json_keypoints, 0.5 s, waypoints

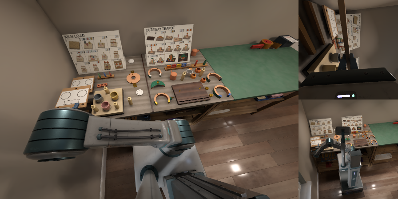R 318 500 984, 98 -17 -7, 7 0 100, 10. Base. Camera -10 139 1493, 51 -9 -86, -17 -99 0
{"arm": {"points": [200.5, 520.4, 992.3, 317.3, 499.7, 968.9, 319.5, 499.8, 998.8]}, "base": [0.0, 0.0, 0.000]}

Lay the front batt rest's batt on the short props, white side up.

{"arm": {"points": [204.6, 383.3, 983.5, 322.6, 361.4, 973.7, 322.6, 361.5, 993.9]}}
